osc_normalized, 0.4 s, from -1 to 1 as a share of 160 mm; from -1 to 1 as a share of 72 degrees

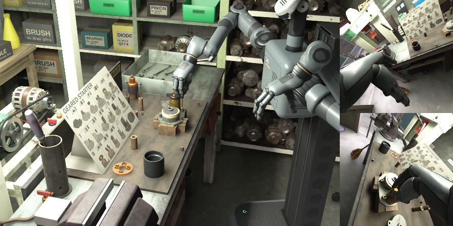R 478 -150 963, 4 3 -100, 74 67 5, 6, tips 16 36 123, 24 58 125, 6 59 125, -14 42 56. L 248 422 1176, 0 1 -100, -100 0 0, 96, tips 17 13 122, 29 -106 123, 6 -107 125, -18 -107 121. Base. Camera 676 1584 1848, -7 -87 -49, -100 8 -1

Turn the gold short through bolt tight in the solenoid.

[0.000, -0.001, 0.003, 0.000, 0.000, 0.000, 0.76, -0.008, -0.055, 0.012, 0.000, 0.034, 0.005, 0.000, 0.034, 0.007, -0.001, -0.008, 0.006, 0.000, 0.000, 0.000, 0.000, 0.000, 0.000, -1.00, 0.000, 0.000, 0.000, 0.000, 0.000, 0.000, 0.000, 0.000, 0.000, 0.000, 0.000, 0.000, 0.000, 0.000, 0.000]
